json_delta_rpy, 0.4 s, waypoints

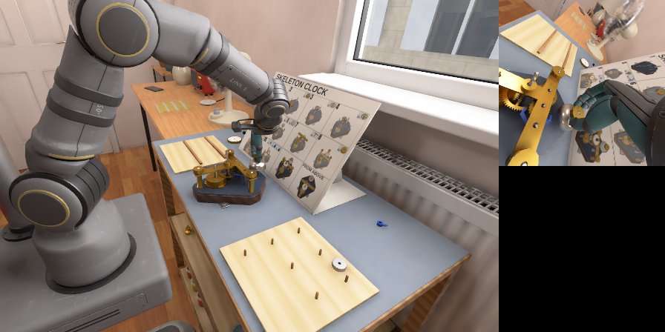R 482 122 91, -1 0 -100, 38 93 -1, 19, tips 11 22 104, 20 53 106, 6 54 105. Base. Camera 154 -435 428, 41 76 -50, 88 -47 1

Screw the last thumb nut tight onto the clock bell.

{"arm": {"position": {"x": -1.5, "y": -2.1, "z": -0.7}, "rotation": {"roll": -0.3, "pitch": -0.5, "yaw": -45.1}, "grip": 0.04, "thumb": {"thumb_x": 3.5, "thumb_y": 10.1, "thumb_z": -1.3}, "index": {"index_x": -1.0, "index_y": -5.0, "index_z": -1.4}, "middle": {"middle_x": -0.1, "middle_y": -5.7, "middle_z": -2.1}}}
